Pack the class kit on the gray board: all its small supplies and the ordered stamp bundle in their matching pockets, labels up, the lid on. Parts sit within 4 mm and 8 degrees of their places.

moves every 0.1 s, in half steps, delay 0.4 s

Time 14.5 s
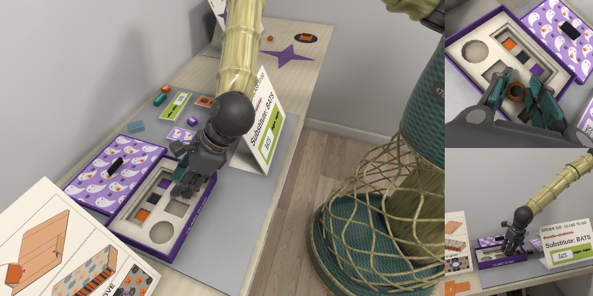C546 R476627341449586494488500599036e529520448

R502494498
R502482500
R497462506
R490440513500498500500
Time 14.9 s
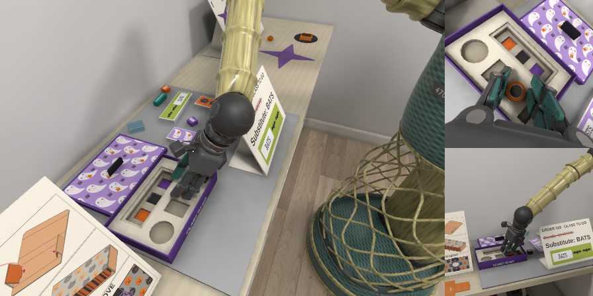C546 R476628341449586494488500599041e529520448

R478428529500496500500
R461430549500492500500
R448440568500490500500
R441454577500490500500
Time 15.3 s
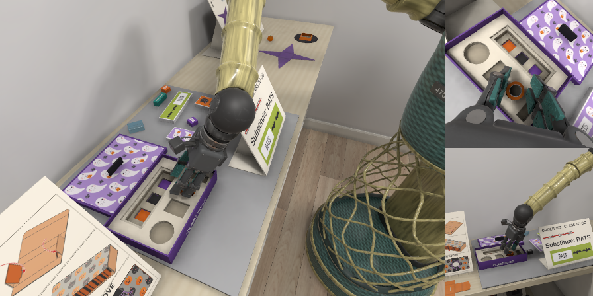C546 R476624342449586494488500599041e530518449

R437468580500490500517
R434478584500490502500
R434486584500488502500e517520571
R434492586500488500500
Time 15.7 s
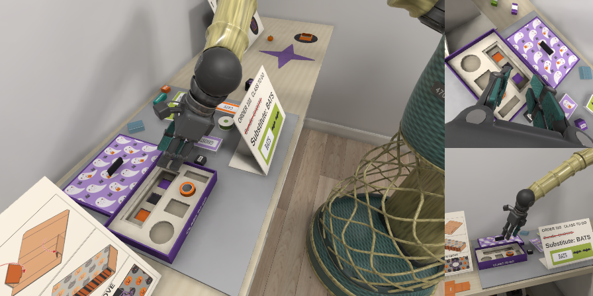C546 R468609352449586491482500598041e535511461

R432500586500490500500
R432506584500490502500
R436516584500490502500
R436524584500490502500
